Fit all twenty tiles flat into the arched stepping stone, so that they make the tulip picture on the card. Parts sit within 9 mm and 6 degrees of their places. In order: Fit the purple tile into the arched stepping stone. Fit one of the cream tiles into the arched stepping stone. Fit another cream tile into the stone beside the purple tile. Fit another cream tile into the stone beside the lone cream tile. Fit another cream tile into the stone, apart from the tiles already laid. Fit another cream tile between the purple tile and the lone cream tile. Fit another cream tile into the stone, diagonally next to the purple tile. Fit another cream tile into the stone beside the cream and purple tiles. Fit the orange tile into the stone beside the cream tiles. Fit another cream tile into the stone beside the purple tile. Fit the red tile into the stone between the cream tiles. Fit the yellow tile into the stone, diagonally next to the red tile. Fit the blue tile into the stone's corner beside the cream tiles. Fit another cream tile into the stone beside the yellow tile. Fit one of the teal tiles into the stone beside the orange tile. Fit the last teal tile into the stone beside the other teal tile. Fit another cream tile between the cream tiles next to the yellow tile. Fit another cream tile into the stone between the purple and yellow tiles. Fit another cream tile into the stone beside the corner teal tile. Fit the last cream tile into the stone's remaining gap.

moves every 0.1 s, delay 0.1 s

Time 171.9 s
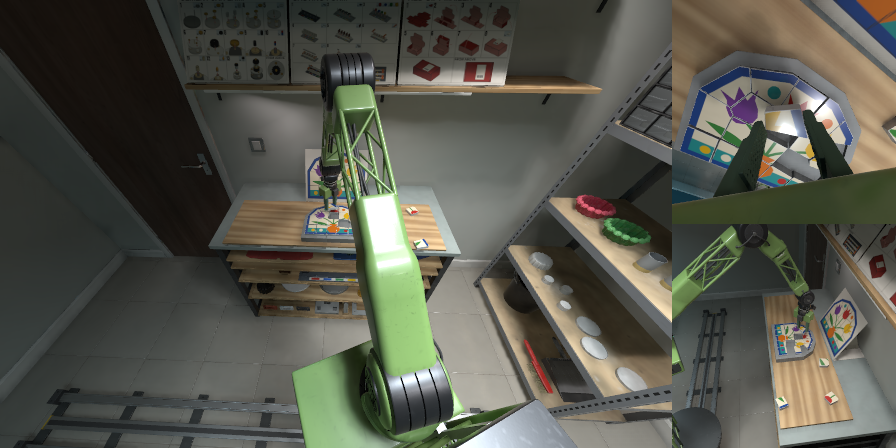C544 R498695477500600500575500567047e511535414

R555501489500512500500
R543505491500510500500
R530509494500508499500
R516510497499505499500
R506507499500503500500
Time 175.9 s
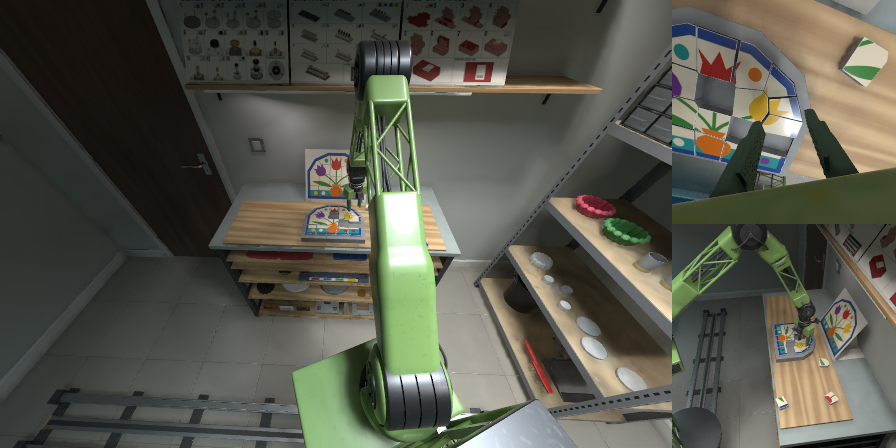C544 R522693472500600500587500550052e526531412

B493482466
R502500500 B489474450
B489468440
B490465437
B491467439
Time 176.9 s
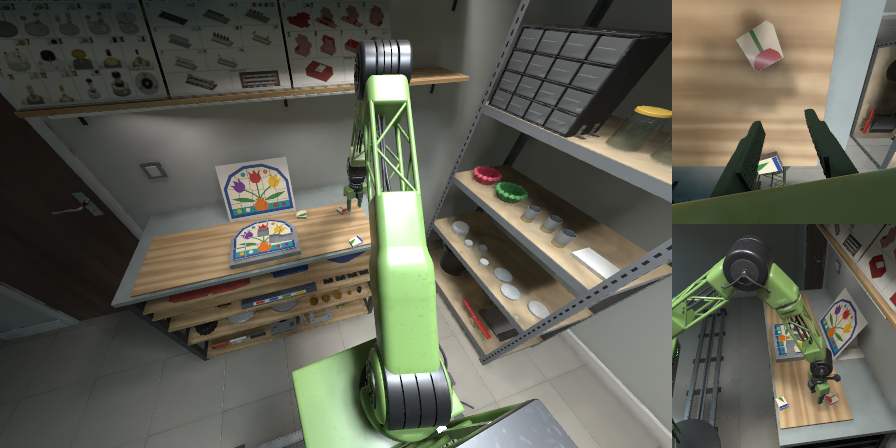C544 R521693472499600500587500550052e525531412

hold
hold
hold
hold
R498502503500508500517
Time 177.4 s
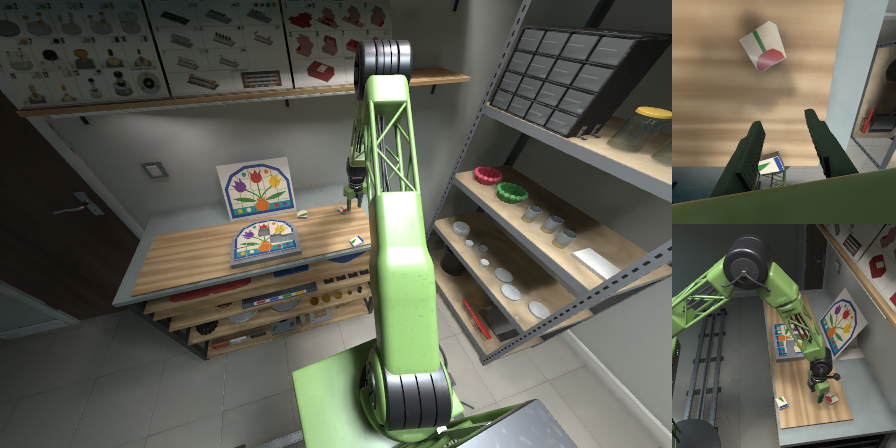C544 R522693472500600500587500550052e525531412

R496504506500517500500
R493508511500526500500
R491511515500534500500
R488514518500538500500
R486515521500539500500
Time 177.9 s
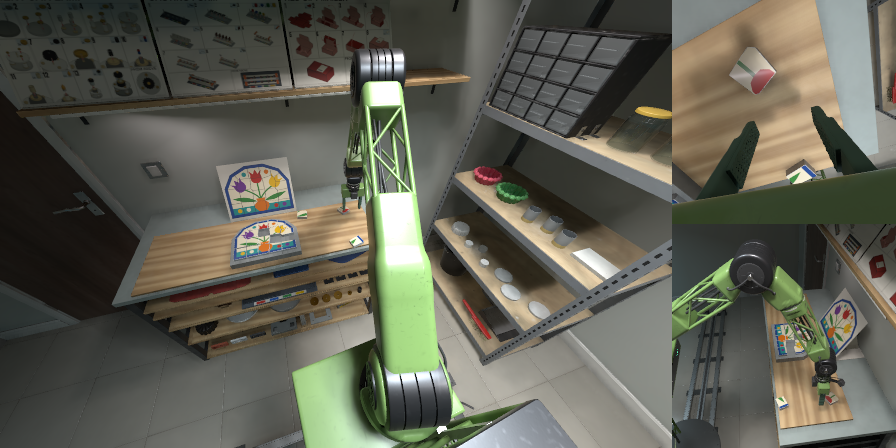C544 R518697477500600500600500507069e523535415

R486515521500539501500
R487516521500539501500
R488514519500536500500
R489511515501531500500
R492508511501523500500
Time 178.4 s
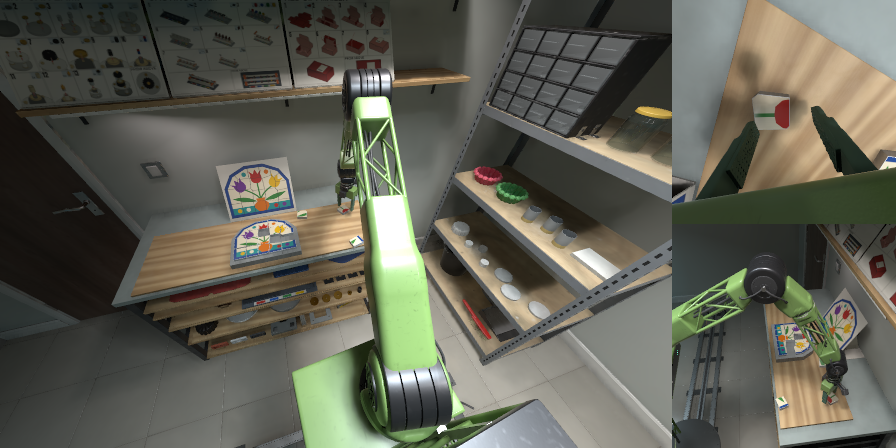C544 R510706489500600500576500436069e518547423

R496505506500514500500
R498502504500507500500
hold
hold
hold
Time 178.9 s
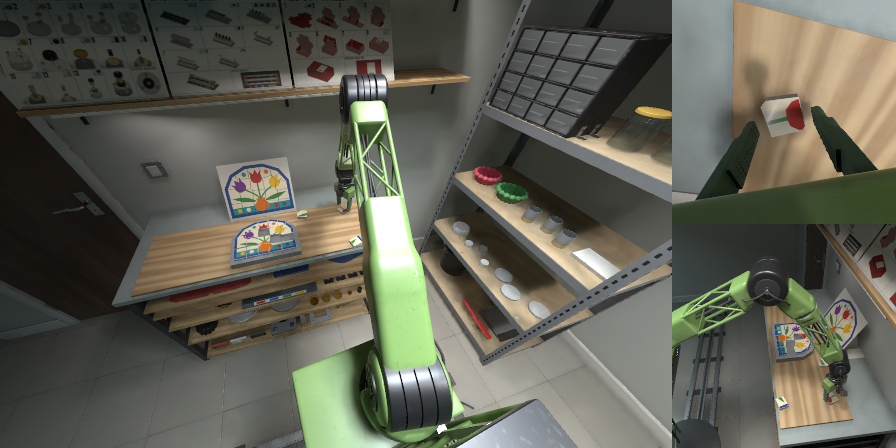C544 R509707491500600500567500426069e517549424

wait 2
R500503500
R500506500500500500490
R500508501
R500507501
R500506500
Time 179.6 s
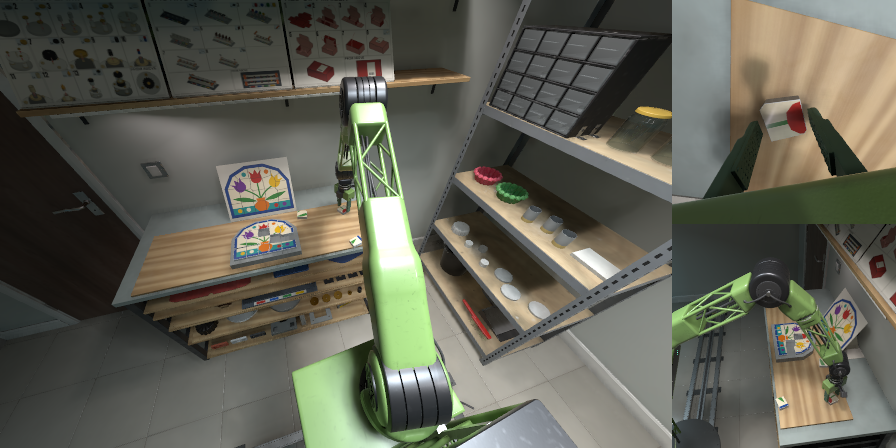C544 R509709491500600500567500426059e517551425

R500504499
hold
R500501500
R500501500500500500480
hold
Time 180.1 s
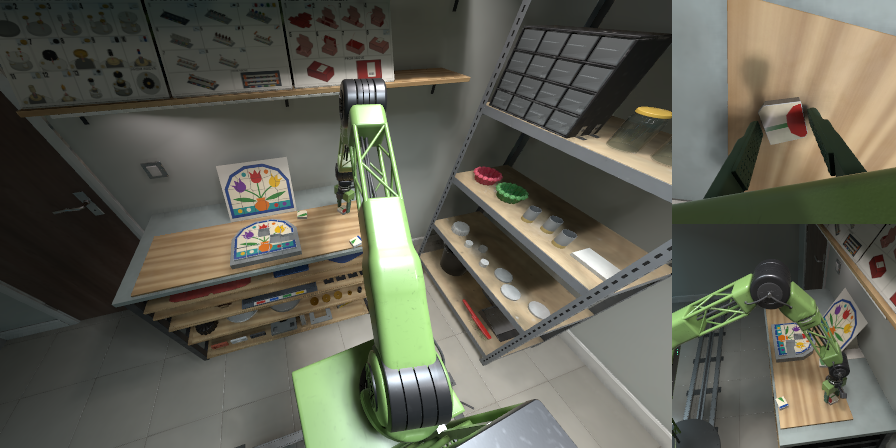C544 R509711491500600500567500426059e517552426

hold
hold
hold
hold
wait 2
R500493500
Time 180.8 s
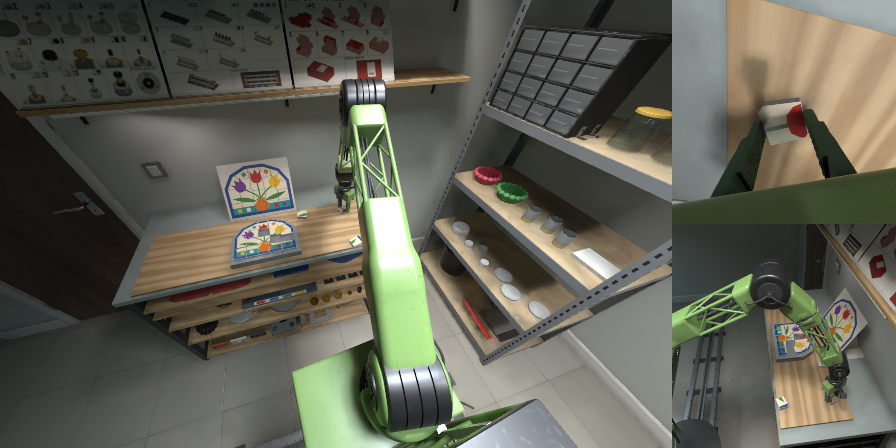C544 R509711491500600500567500426051e517552426

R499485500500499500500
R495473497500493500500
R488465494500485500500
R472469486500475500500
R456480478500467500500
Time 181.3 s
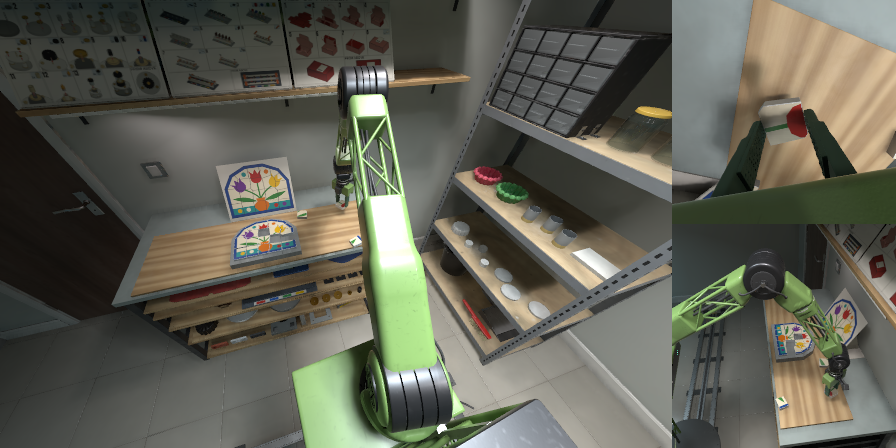C544 R505699489500600501578501438051e515544421

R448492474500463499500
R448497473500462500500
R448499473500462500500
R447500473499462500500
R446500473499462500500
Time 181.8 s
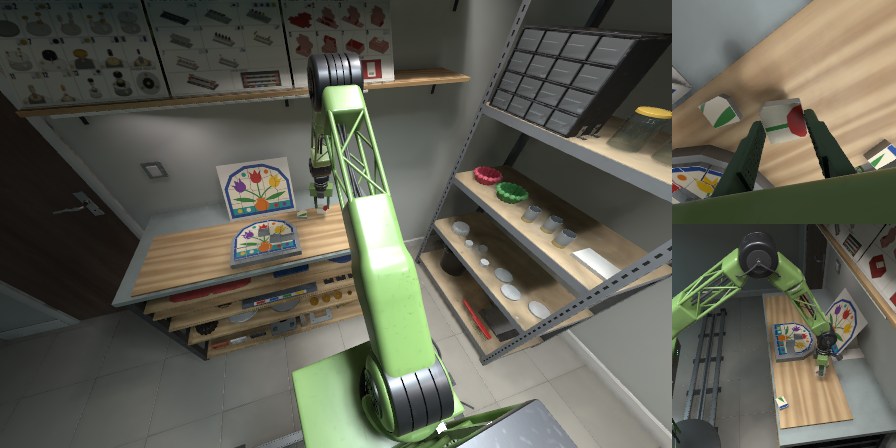C544 R474695473500600501599500511039e493536410

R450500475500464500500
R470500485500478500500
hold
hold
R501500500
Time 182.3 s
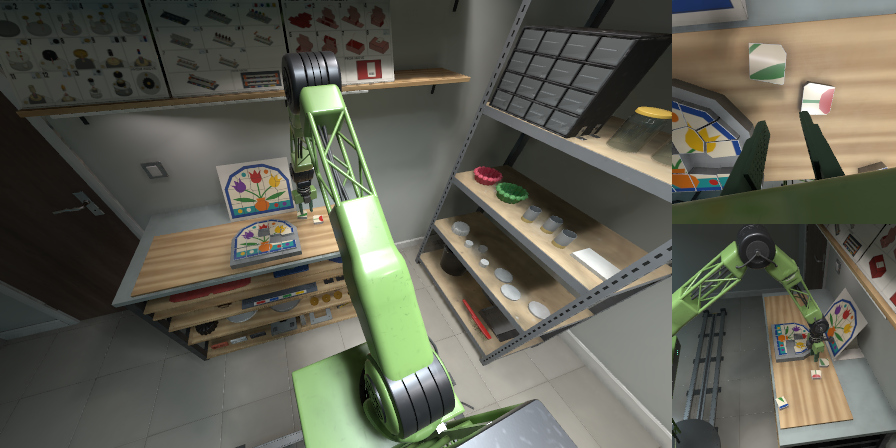C544 R461695466500600500590500544039e483535406

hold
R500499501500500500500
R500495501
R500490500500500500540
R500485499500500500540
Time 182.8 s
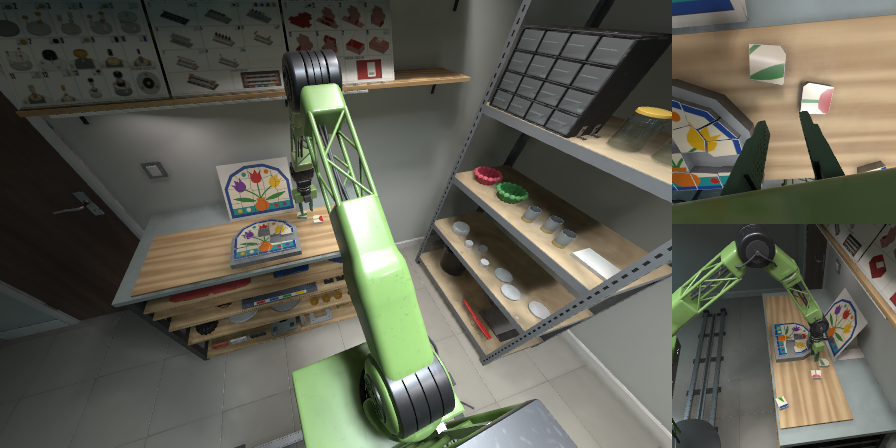C544 R461694466500600500590500544039e484535406

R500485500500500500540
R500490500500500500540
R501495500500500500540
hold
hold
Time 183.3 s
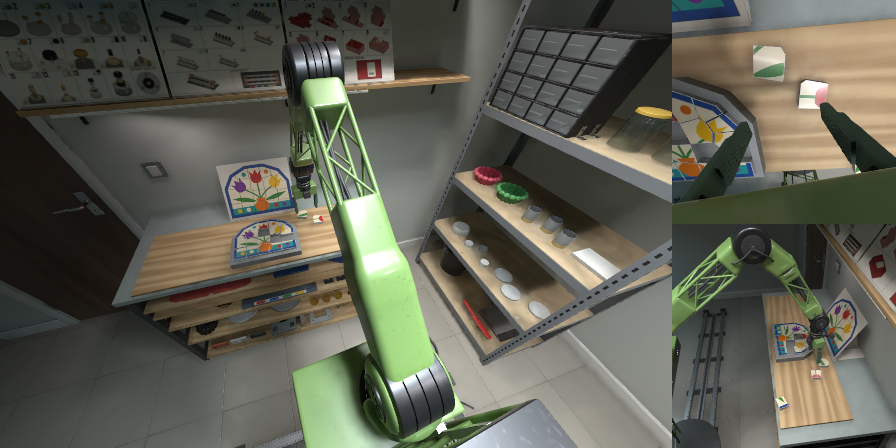C544 R461688466500600501590500544099e485531403

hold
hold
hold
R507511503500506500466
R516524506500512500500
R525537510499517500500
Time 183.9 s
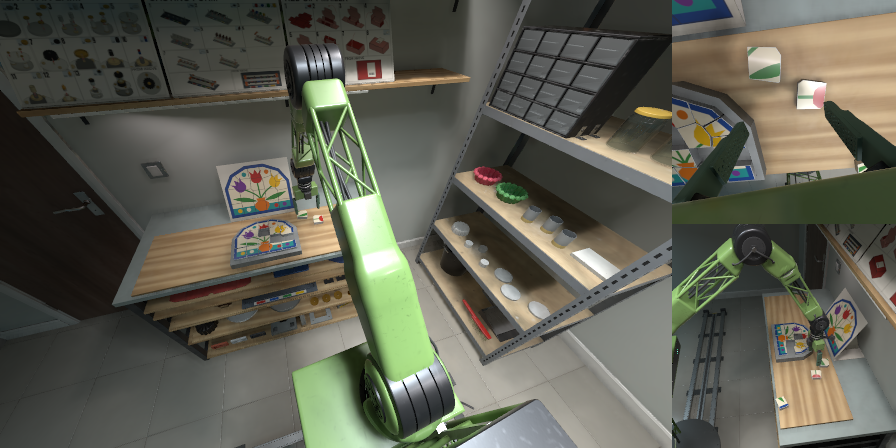C544 R463691467500600501592500538099e485532404

R528541510499518500500
R522532508500513500500
R513518504501507500500
R505506501501503500500
hold
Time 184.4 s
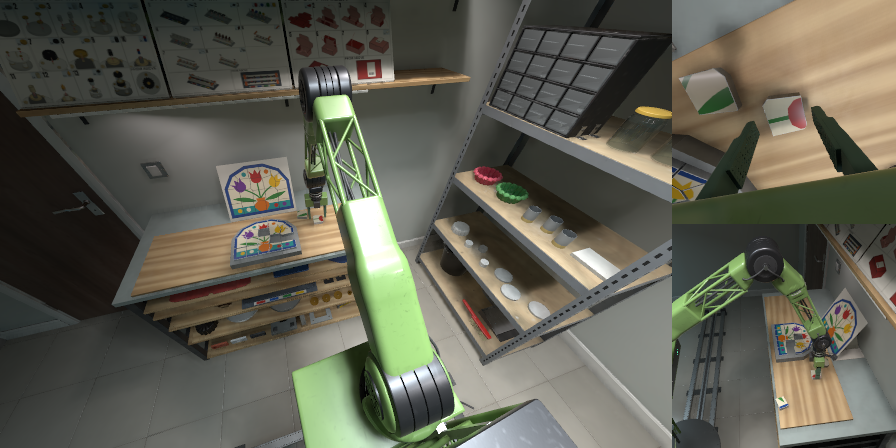C544 R474707471500600500599500516070e491544415

hold
hold
R500500500
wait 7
R501503501
R501506501500500500490
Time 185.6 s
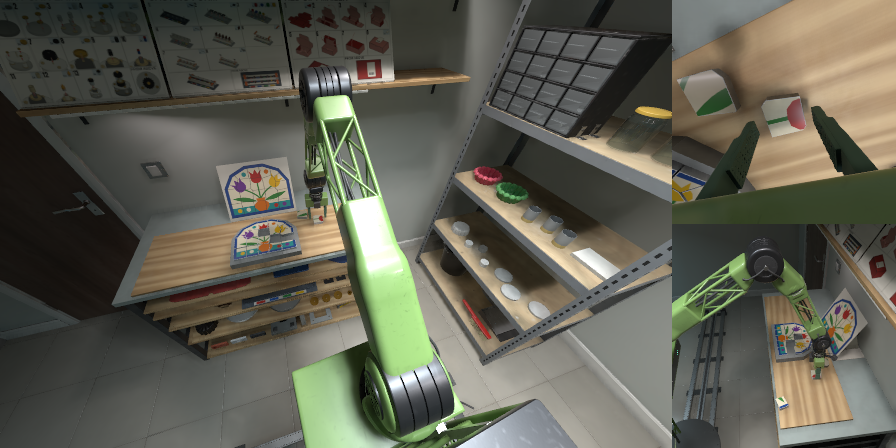C544 R474707471500600500599500516070e491544415

R500508500
R500507500
R500506500
R500504500
R500502500
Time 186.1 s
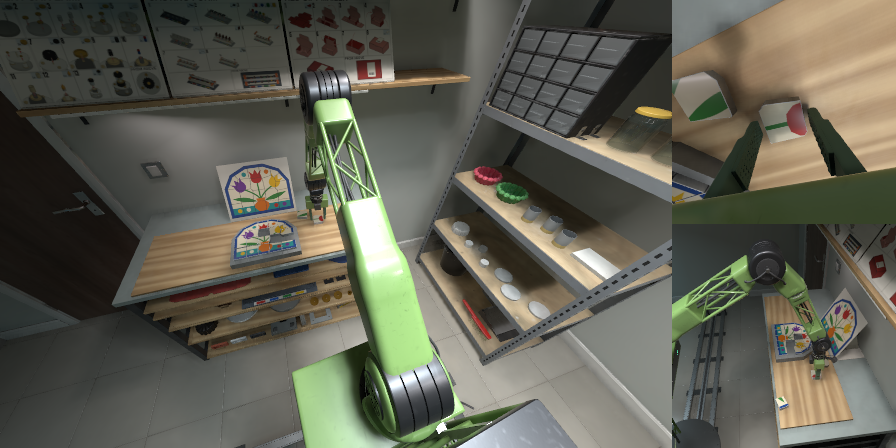C544 R474710471500600500599500516060e491546416

R500501500500500500480
hold
hold
hold
hold
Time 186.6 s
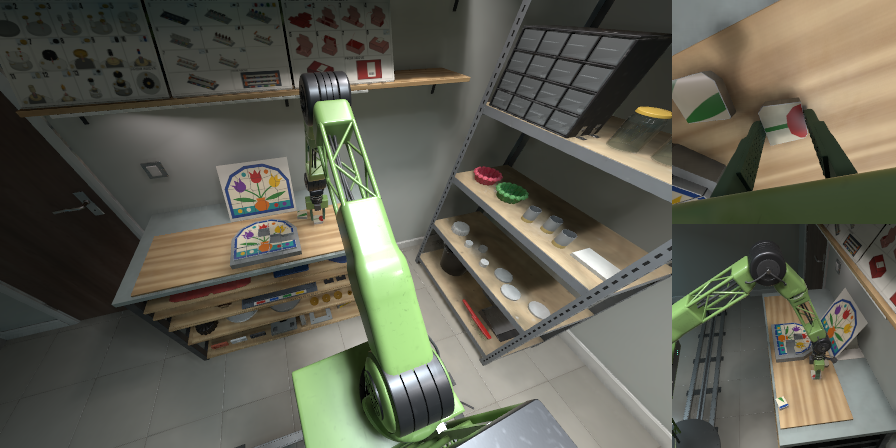C544 R474711471500600500599500516051e491547417

hold
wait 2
R500493500
R499485499500499500500
R495473497500494500500
R488465495500487500500
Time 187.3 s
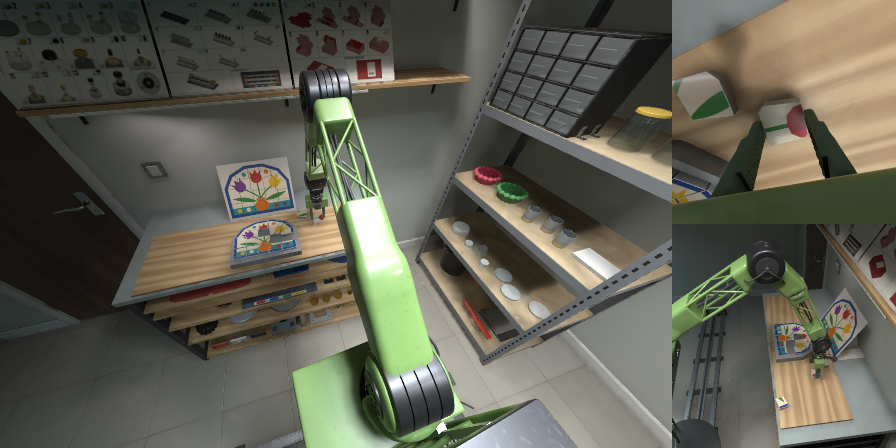C544 R474708471500600500599500517051e491544415

R472469487499477500500
R457480480500468500500
R449492476500465500500
R447497474500464500500
R447499474500464500500
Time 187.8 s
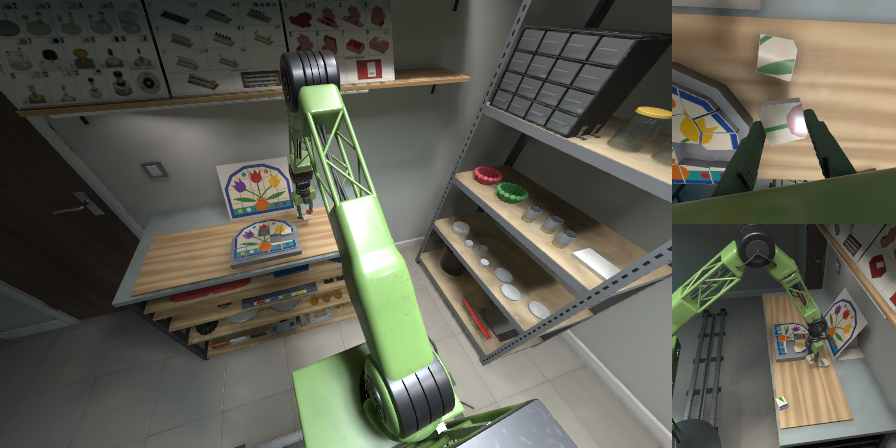C544 R457695463500600500581500559051e481535405

R446500474499464500500
R447500475499465500500
R447500475500465501500
R448500475500464501500
R452501477500465501500
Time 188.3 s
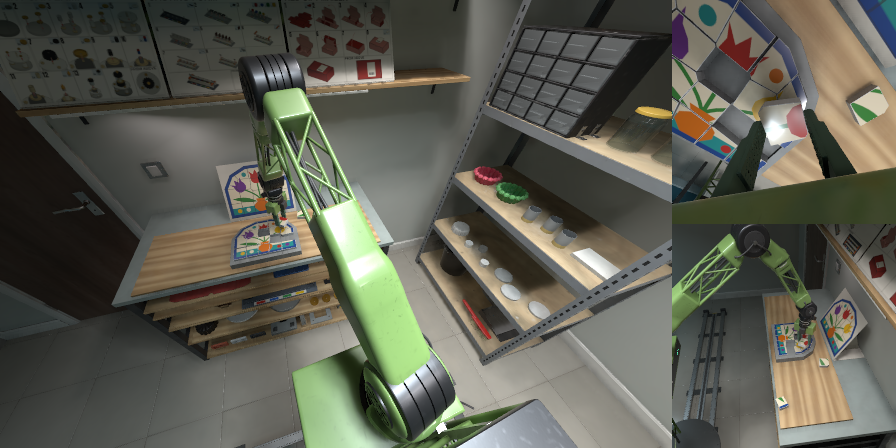C544 R425695447500600500518500598051e457535393

R462506482500471500500
R473509487500478500500
R486509493500486501500
R495507498500492501500
R499503500
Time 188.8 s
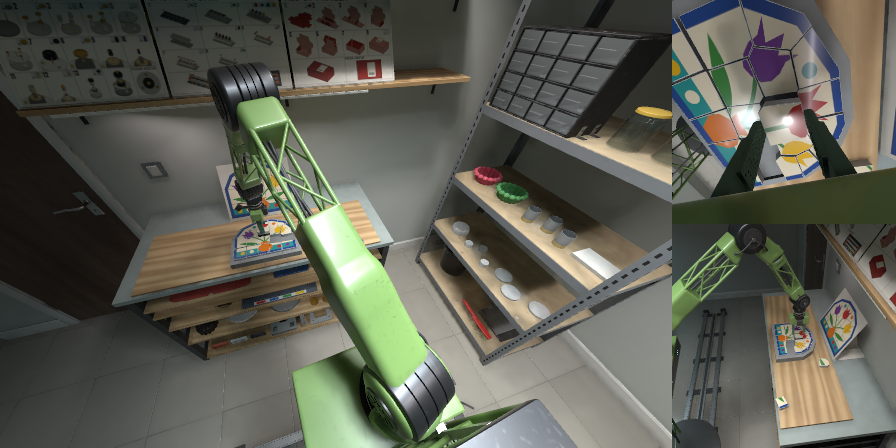C544 R409699440500600500475500597051e448539389

hold
hold
hold
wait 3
R500501500
R501502500
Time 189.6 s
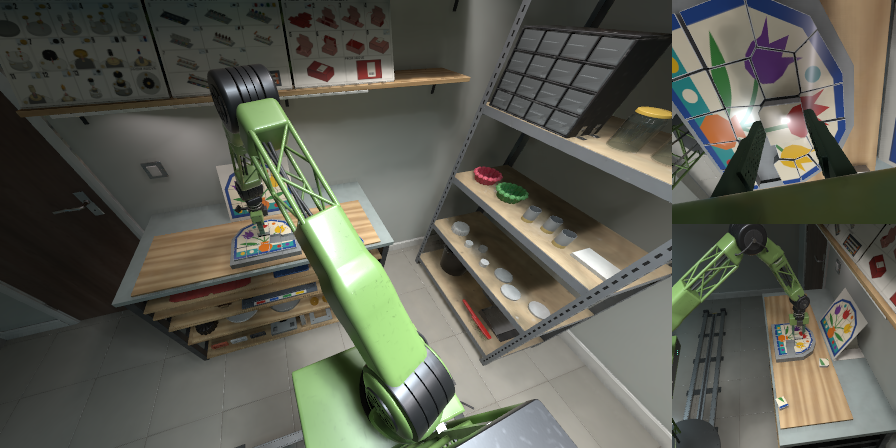C544 R409699440499600500473500596051e448539389

R501503500
R500504499
R500505499
R500505500
R500505500
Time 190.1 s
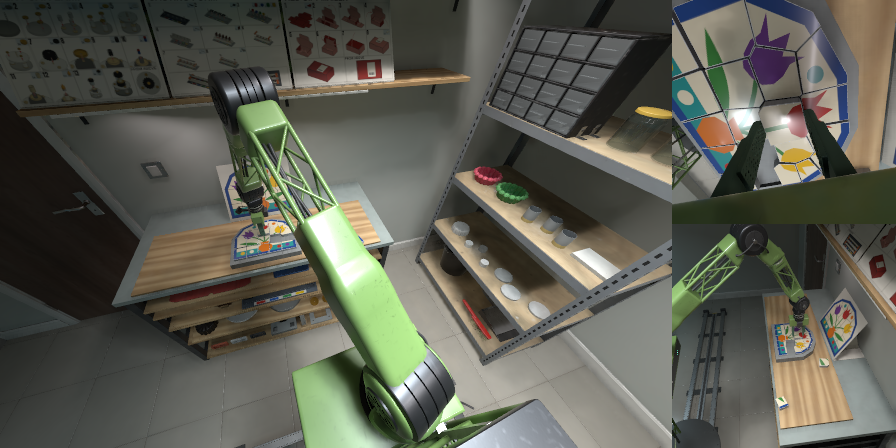C544 R409702440499600500473500596051e447541390

R500505500
R500504500
R500503500
hold
hold
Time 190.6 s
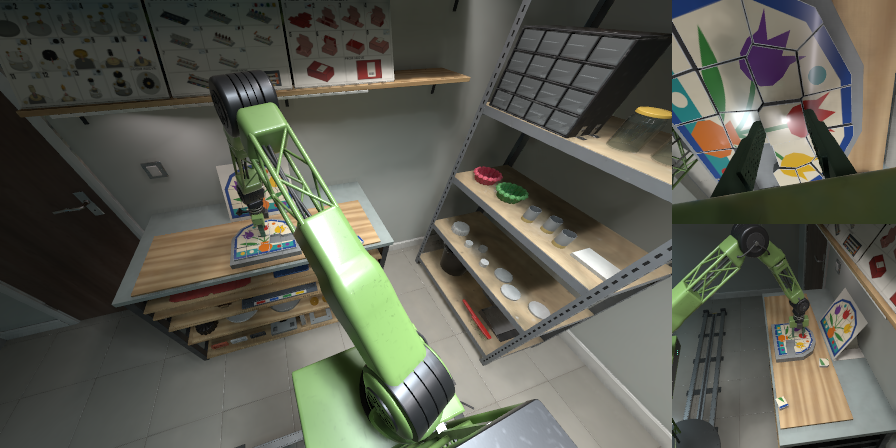C544 R409704440499600500473500596051e446542391

hold
R500500500500500500510
R500500500500500500504
hold
hold
hold
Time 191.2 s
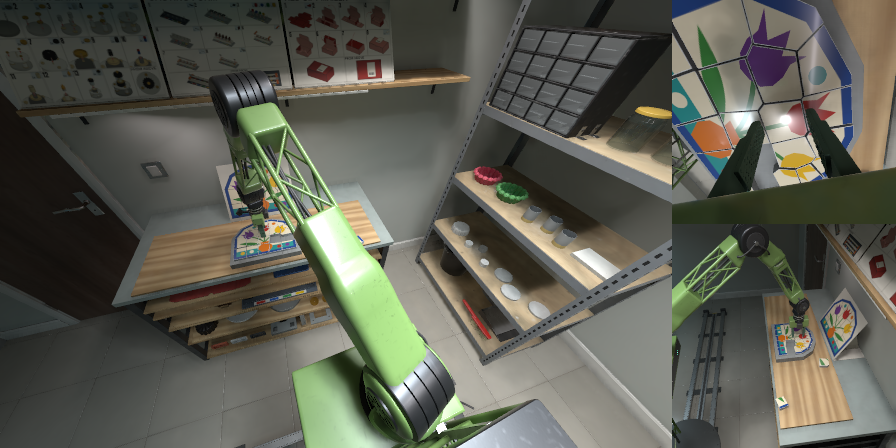C544 R409704440499600500473500596055e446542391

hold
R502494500
R507489500500501500500
R521487498500504500500
R535488498500507500523
R547492498500511500500
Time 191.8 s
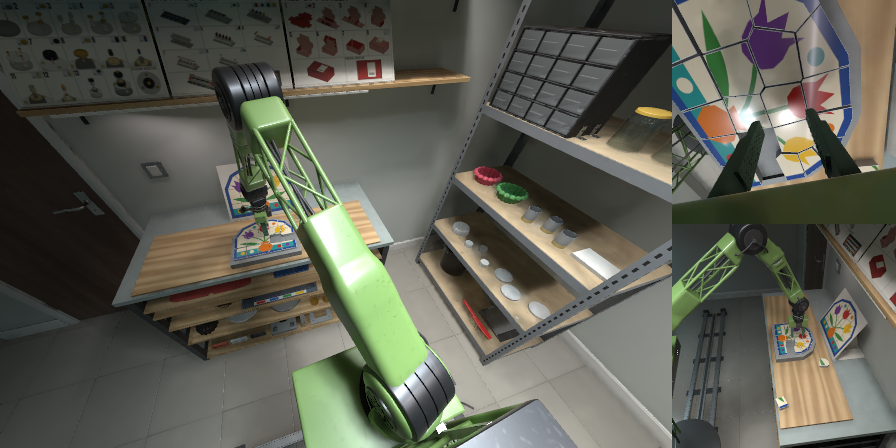C544 R418699439499600500479500598056e453536390

R554497496500516499500
R557500496500518499500
R558500496500518500500
R558500497499519500500
R557500497499519500500
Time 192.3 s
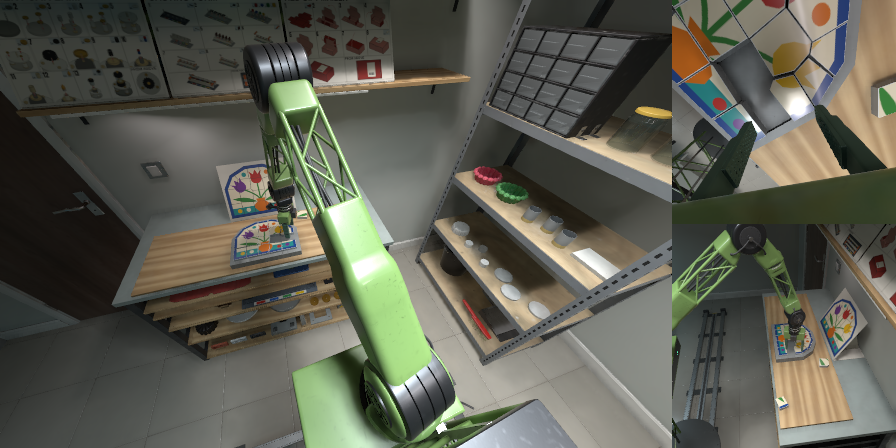C544 R446698437499600500508500600078e467530394

R557500496500518499500
R558500496500518499500
R558500497500518500500
R558499497500519500500
R557499496500518499500
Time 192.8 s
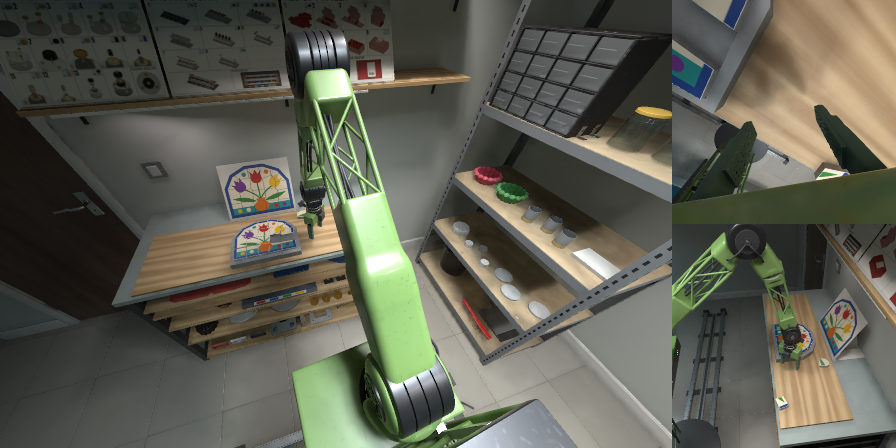C544 R480698435499600500546500589078e492525401

R557500496499518499500
R558501497499518500500
R558501497500518500500
R555503496500519499500
R550508497500518499500
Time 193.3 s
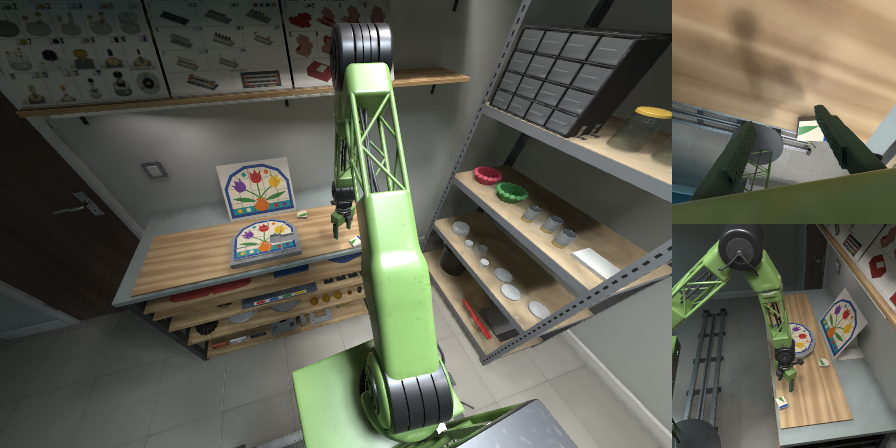C544 R512699434500600500574500568078e516523405

R536515498500515500500
R521519499500512500500
R509516499500507499500
R503509500500503499500
R500504500500501500500
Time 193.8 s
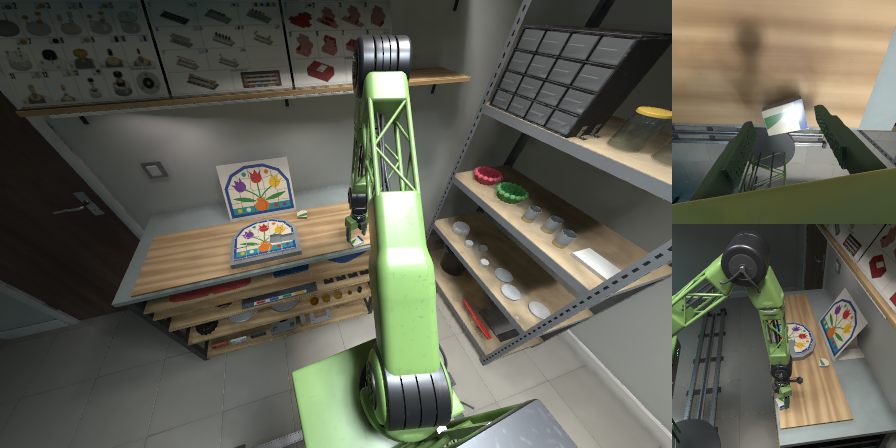C544 R523706433500600500585500553078e524529410

hold
hold
hold
hold
R500504500
